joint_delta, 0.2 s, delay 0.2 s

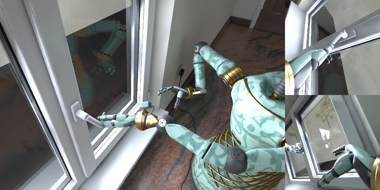R joints 139 77 -38 138 -80 90 26, 317 -259 454, 79 58 -19, 60 -70 38, 81, tips 13 -10 103, 18 89 104, 3 90 105. L joints 88 -5 96 48 36 25 -9, 595 -140 587, 41 -90 12, -79 -29 53, 0, tips 54 -80 67, 19 -67 88, 3 -71 93. Torso joints 164. Camera 621 329 1065, -21 -71 -67, -97 25 4

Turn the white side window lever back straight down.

R500500500501500501498500 L492476432405429447443500t501500500i500500500m502491500
